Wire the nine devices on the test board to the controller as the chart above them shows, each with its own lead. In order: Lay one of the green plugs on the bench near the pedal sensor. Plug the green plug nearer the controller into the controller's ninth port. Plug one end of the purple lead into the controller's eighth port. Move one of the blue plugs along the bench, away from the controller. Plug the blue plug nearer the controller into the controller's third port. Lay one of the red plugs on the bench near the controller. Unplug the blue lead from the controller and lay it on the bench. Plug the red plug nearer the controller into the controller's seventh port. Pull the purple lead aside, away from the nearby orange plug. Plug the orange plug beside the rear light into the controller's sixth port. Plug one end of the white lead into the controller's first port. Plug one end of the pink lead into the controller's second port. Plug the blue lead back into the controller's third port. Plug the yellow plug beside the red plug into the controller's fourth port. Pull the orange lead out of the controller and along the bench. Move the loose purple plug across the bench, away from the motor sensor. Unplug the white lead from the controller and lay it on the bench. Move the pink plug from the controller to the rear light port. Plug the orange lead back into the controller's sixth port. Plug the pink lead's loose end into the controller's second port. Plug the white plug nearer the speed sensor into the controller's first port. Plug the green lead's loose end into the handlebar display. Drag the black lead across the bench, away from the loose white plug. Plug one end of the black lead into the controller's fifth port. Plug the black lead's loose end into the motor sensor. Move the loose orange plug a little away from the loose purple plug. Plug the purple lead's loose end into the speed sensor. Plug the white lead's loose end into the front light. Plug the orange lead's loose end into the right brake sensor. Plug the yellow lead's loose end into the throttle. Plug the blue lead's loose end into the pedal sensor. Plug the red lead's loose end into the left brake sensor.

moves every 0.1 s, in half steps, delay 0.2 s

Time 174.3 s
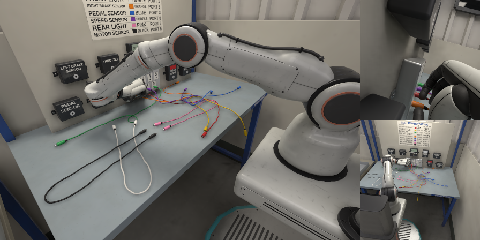C531 R441594471503576564560447560008t524545655i525588657m509562602r486557591l469557581e510519373

R505478479l500500502
R505492494
Rl501499501
R502498501l501499501
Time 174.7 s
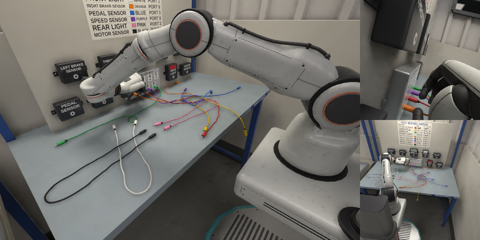C531 R441587465503576565560447560010t525544655i525590657m509562605r486557594l469556583e511512370

R503496500t500498500i500501500
R507480488
R513464472499504502500t500499500
R517454443498518513500i499500499
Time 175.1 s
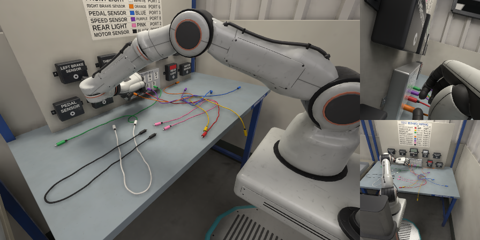C531 R442587465503576564560447560011t525543655i525590657m509562605r486557594l470555585e512510370

R518460421495534524500
R514478411493544530500
R510502413492548531500
R507520416492550531500
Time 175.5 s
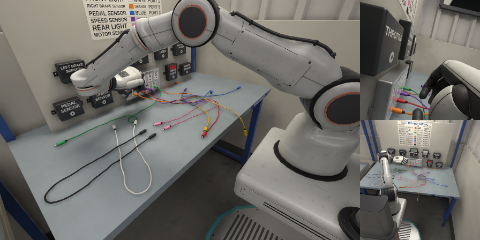C531 R444579454503578563572454552012t524543655i525590656m509562605r486557594l470555585e513505366

R507528413492552534500
R507534416492552534500
R507542420491550533500
R506558438491540528500
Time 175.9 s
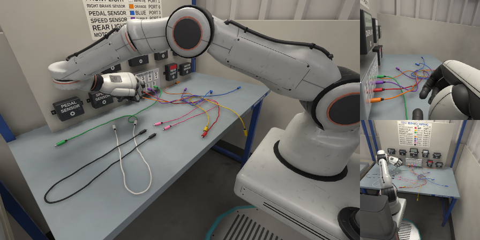C531 R445582434505582557595478523012t524543655i525590656m509562605r486557594l470555585e509511362

R505570456493528520500
R505562476494516511500
R503544492
R503522500
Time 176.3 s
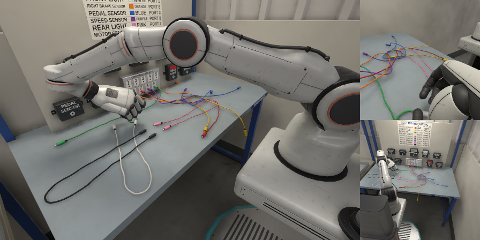C531 R446595420505585552600498494012t525543655i525590656m509562605r486557594l470555585e507517362

hold
hold
hold
R515514494500504500500
